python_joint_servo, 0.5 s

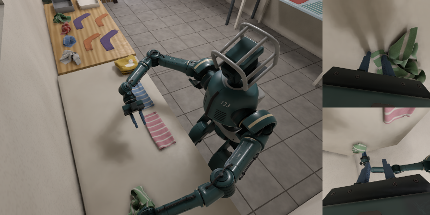R joints 93 52 -94 90 -31 57 -72, 498 -106 1044, -3 88 -47, -100 -3 1, 34. L joints 91 25 -115 35 116 -76 -158, 637 304 875, 2 -9 -100, 26 -96 9, 31. Torso joints 368. Base. Camera 663 458 1879, -29 -57 -77, -90 44 1
right.servo_j([1.621, 0.902, -1.646, 1.577, -0.540, 0.997, -1.260])
right.gripper.move(0.034)
left.servo_j([1.591, 0.435, -2.001, 0.612, 2.019, -1.319, -2.761])
left.gripper.move(0.031)
torso.move(0.368)
base.move(0.000, 0.000, 0.000)

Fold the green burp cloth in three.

right.servo_j([1.621, 0.900, -1.646, 1.574, -0.539, 0.999, -1.260])
left.servo_j([1.584, 0.429, -2.000, 0.610, 2.014, -1.311, -2.755])
left.gripper.move(0.022)
